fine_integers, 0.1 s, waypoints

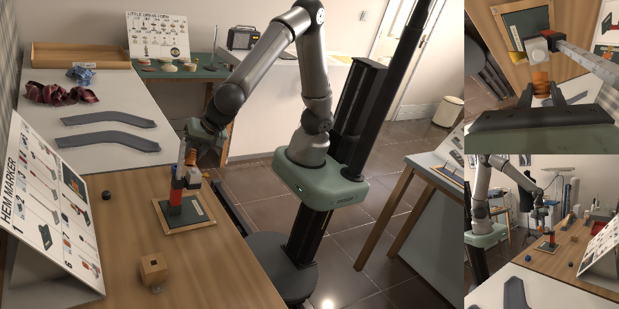R 539 50 964, 26 -32 -91, 95 -8 29, 34. Camera 860 795 1471, -45 -73 -51, -89 44 16
53893,4959,96353,20484,17955,-226,3390

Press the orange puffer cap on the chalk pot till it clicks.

52707,7383,99486,17088,18319,-2517,2421
